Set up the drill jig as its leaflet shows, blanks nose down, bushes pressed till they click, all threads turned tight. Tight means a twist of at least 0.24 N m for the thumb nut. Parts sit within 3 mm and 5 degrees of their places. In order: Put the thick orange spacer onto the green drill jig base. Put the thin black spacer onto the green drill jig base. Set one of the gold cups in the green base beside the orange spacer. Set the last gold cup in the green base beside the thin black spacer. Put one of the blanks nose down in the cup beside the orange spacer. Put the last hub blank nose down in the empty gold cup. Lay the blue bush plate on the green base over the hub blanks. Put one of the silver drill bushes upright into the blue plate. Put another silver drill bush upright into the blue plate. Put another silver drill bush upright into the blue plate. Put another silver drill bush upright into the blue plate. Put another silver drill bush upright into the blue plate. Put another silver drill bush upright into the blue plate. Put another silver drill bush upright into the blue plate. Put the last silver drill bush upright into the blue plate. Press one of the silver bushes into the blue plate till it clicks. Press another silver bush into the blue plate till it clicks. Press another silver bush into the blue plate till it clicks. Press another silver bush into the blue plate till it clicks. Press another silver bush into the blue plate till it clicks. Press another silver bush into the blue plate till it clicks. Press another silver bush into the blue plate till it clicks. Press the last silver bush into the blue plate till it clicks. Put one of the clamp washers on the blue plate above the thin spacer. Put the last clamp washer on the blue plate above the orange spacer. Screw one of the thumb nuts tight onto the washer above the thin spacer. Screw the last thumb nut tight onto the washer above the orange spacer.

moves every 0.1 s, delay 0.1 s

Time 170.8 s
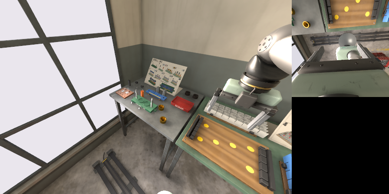C538 R574571308500600500575500434110e546525223 E541538

hold
B500502500
B500506500
B500512499
B500519498
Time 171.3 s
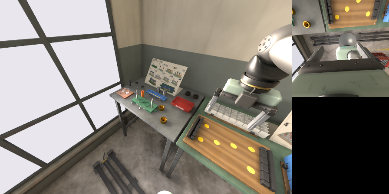C538 R574571308500600500575500434110e546525224 E541538

B500525498
B500531498
B500536497
B500542496
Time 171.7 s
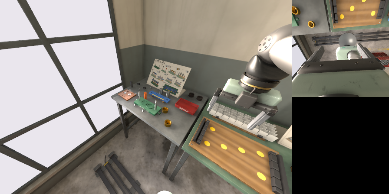C538 R574571308500600500575500434110e546525223 E541538

B500546496
B500551496
B499555496
B499559495
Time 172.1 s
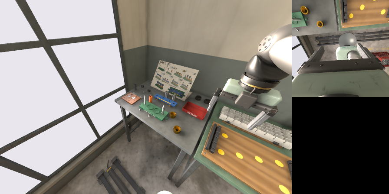C539 R574571308500600500575500434110e546525223 E541538

B499562495
B498565495
B498568495
B498570494
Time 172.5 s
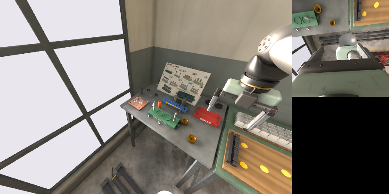C538 R574571308500600500575500434110e546525223 E541538

B498571494
B498571494
B497572494
B496572494
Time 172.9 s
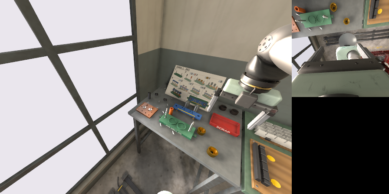C538 R574571308500600500575500434110e546525223 E541538

B496571495
B496570495
B496568494
B496566494
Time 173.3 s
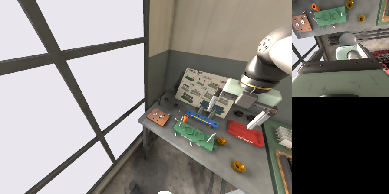C538 R574571308500600500575500434110e546525223 E541538

B496563495
B495559496
B495555496
B496552495
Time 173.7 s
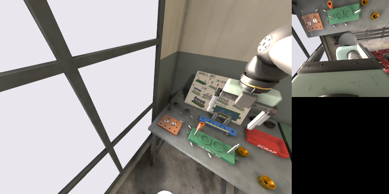C538 R574571308500600500575500434110e546525224 E541538

B496547496
B497542497
B497536497
B497531497
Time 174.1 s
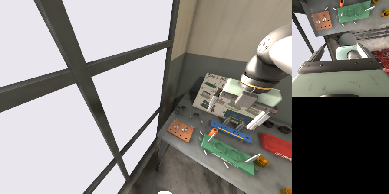C539 R574571308500600500575500434110e546525223 E541538

B498526498
B498520499
B498513499
B499507499
